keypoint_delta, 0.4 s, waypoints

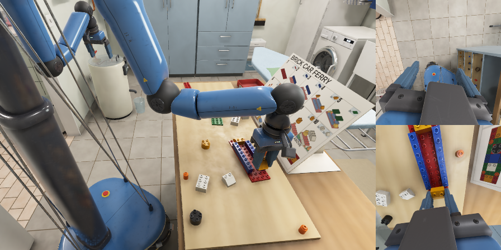R 237 459 415, 0 100 1, 98 0 20, 30. L -461 371 1094, 6 98 21, 98 -2 -18, 94. Base. Camera 531, 1 61 79, 100 -2 0

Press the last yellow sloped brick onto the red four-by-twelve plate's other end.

R502506491530500504470500492 L499499500 B500500501
